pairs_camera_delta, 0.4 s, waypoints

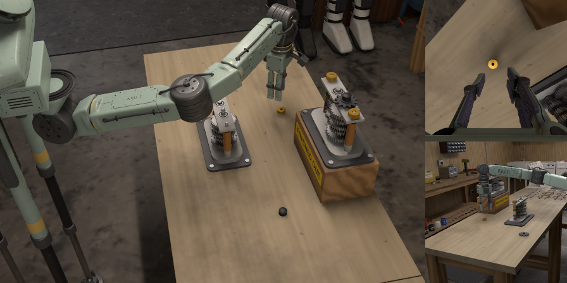R 203 -161 1580, 4 73 68, -47 61 -63, 44. Base. Camera 1054, -4 -74 -68

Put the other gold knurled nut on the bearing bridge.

position x=+14 y=+24 z=+27 rotation rx=-1.1 ry=-20.9 rz=-19.4 | base forward=+0 left=+0 turn_left=+0.0
